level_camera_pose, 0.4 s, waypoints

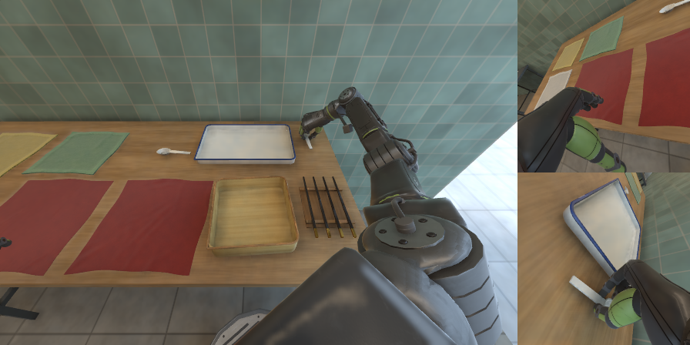R 206 478 671, 0 94 33, -100 0 -1, 3, tips 15 33 124, 16 58 125, 6 44 72, -10 40 64, -21 39 58. L -481 369 112, 0 100 0, 58 0 -81, 96, tips 15 12 123, 21 -106 124, 4 -106 125, -13 -107 122, -28 -104 102. Base. Head -36 46. Camera 498, 0 72 70, 100 0 0
R552619418500594533400500499003t500500500i500500500m500500500r500500500l500500500 L380592278500600500558500419096t500500500i500500500m500500500r500500500l500500500 B500500500 E500500

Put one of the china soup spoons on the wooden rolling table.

R552613417499594534400499499000t501512496i502489496m500500495r500500495l501500497
